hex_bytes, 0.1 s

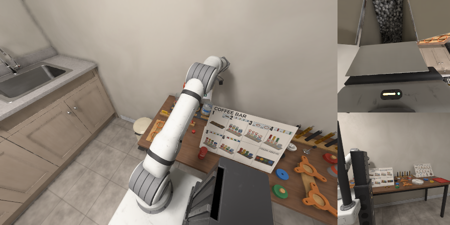R 203 518 736, -50 85 18, -33 0 -94, 51. Base. Head -66 47. Camera 757, 0 73 68, 100 0 0

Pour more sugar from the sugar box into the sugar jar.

7958057EB8068BB7FD93D800800800800800
